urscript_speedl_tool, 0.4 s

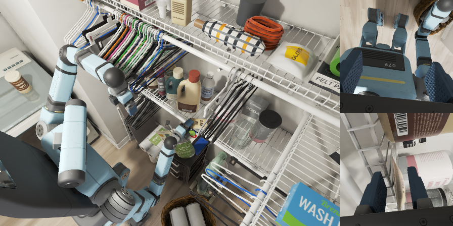R 91 969 582, 69 0 73, -1 -100 0, 34. L -222 665 500, 0 100 0, 75 0 -66, 94. Camera 979, -3 83 56, 100 3 0

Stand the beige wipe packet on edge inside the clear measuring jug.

speedl(in_tool([0.022, 0.001, 0.012, 0.00, -0.22, 0.00]), a=5) # right
rq_move(162) # right
speedl(in_tool([0.000, 0.000, 0.000, 0.00, 0.00, 0.00]), a=5) # left
rq_move(0) # left
